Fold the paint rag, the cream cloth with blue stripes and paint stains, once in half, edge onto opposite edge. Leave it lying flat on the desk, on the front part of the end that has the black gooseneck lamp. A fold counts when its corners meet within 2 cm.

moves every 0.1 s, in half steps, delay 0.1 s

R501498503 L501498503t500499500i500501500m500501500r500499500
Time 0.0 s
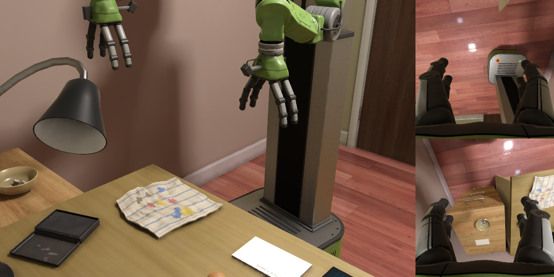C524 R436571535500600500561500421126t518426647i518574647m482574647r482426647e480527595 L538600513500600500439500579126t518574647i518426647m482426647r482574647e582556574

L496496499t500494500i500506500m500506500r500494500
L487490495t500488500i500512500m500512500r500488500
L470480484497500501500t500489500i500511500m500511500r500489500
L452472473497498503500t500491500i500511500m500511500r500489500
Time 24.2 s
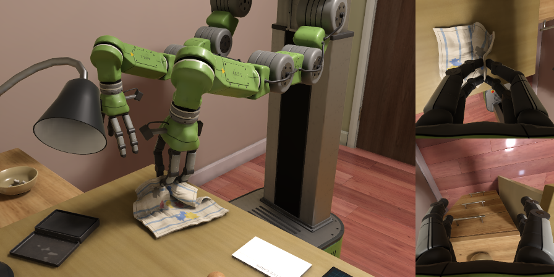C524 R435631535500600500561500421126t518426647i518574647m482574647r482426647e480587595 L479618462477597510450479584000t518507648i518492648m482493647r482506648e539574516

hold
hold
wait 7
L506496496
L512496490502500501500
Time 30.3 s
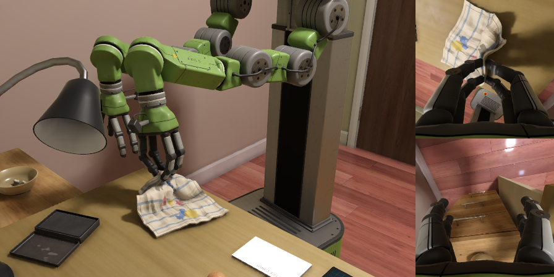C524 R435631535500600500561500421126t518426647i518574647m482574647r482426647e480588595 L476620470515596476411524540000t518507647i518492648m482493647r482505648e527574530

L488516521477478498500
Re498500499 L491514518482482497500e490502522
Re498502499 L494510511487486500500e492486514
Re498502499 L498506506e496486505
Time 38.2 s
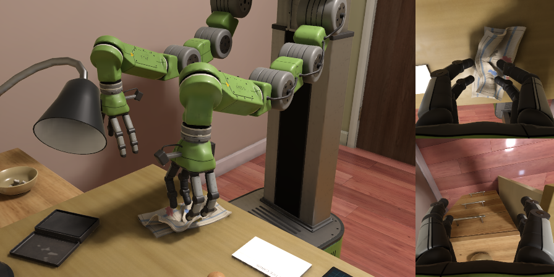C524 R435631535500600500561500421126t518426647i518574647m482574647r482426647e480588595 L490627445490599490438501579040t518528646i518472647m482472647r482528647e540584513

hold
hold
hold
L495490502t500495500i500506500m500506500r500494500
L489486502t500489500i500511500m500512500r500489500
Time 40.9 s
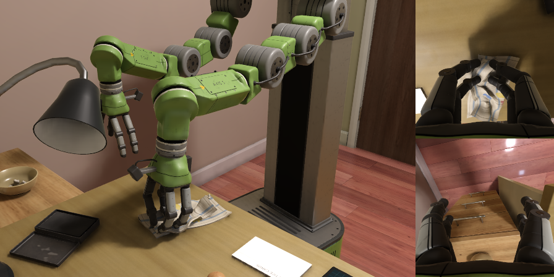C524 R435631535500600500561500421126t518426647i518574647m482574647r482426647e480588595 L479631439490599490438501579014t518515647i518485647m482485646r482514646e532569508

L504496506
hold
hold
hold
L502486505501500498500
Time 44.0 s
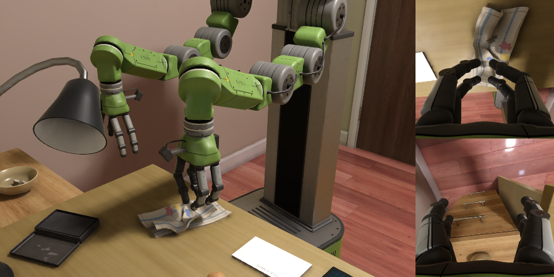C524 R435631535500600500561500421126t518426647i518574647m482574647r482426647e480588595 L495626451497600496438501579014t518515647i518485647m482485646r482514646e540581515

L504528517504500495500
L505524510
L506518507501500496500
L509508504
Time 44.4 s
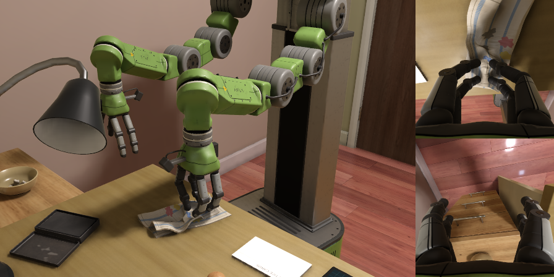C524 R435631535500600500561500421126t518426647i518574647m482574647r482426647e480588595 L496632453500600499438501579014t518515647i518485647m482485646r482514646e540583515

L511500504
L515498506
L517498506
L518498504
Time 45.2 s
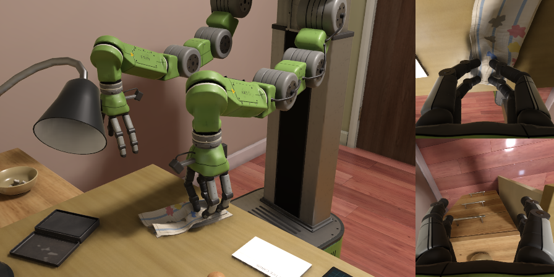C524 R435631535500600500561500421126t518426647i518574647m482574647r482426647e480588595 L501632453501600499438502579014t518515647i518485647m482485646r482514646e543586517

L503496503
hold
hold
L501484503497500503500t500503500i500497500m500497500r500503500
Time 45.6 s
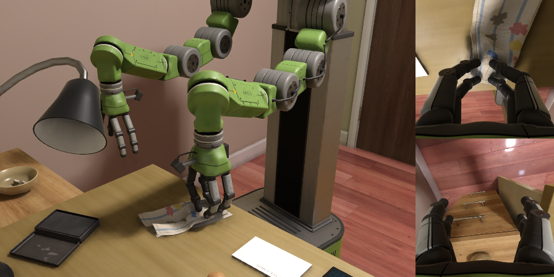C524 R435631535500600500561500421126t518426647i518574647m482574647r482426647e480588595 L501632453501600499438502579014t518515647i518485647m482485646r482514646e543586517

L501468503495500509500t500509500i500492500m500491500r500509500
L501448503491500514500t500513500i500487500m500486500r500514500
L501432503487500517500t500516500i500483500m500483500r500517500e514506509
L497424501484500520500t500515500i500484500m500484500r500516500
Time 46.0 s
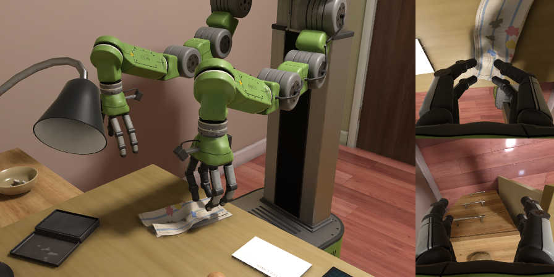C524 R435631535500600500561500421126t518426647i518574647m482574647r482426647e480588595 L501623453492599492438501579040t518528647i518473647m482472646r482527646e546586519

L496426499484500520500
L492426493484500520500
L491430490487500518500
L489442489488500515500
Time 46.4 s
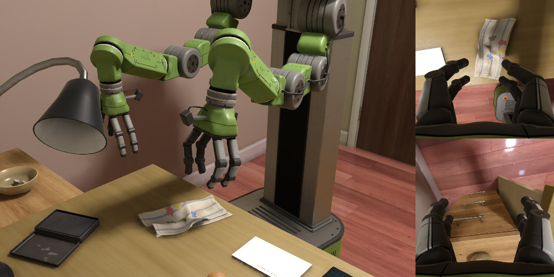C524 R435631535500600500561500421126t518426647i518574647m482574647r482426647e480588595 L499608451479596482438501579059t518538647i518463647m482462646r482537646e548585520

L490460492491500512500
L495478496
hold
hold
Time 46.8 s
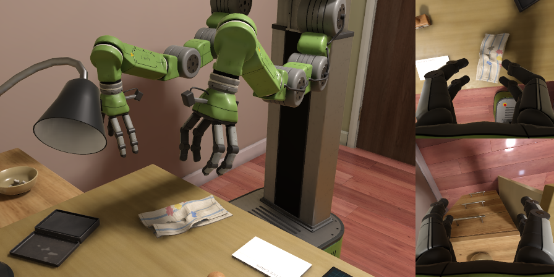C524 R435631535500600500561500421126t518426647i518574647m482574647r482426647e480588595 L498603450474594478438501578060t518538647i518462647m482462646r482538646e549584519

hold
hold
hold
hold
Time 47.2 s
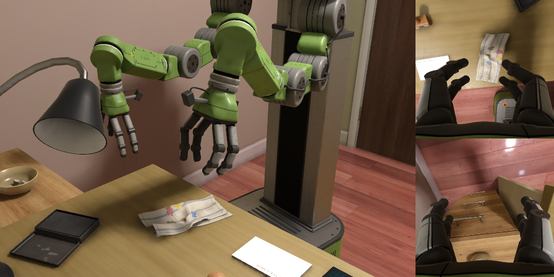C524 R435631535500600500561500421126t518426647i518574647m482574647r482426647e480588595 L498603450474594478438501578060t518538647i518462647m482462646r482538646e549584519

hold
hold
hold
hold
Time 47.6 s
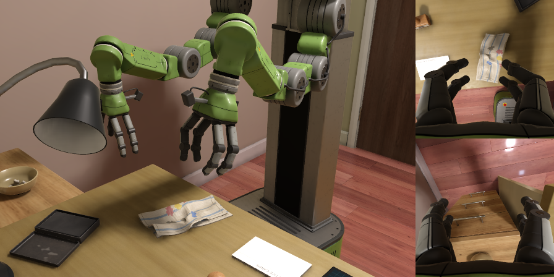C524 R435631535500600500561500421126t518426647i518574647m482574647r482426647e480588595 L498603450474594478438501578060t518538647i518462647m482462646r482538646e549584519

done
